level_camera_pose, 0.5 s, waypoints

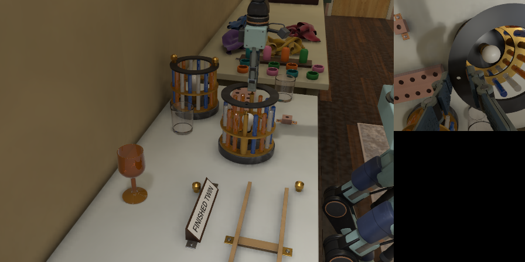R 174 467 1091, 0 100 0, -24 0 -97, 27. Base. Camera 669, 0 51 86, 100 0 0
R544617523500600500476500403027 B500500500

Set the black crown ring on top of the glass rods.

R543619522500600500476500403001
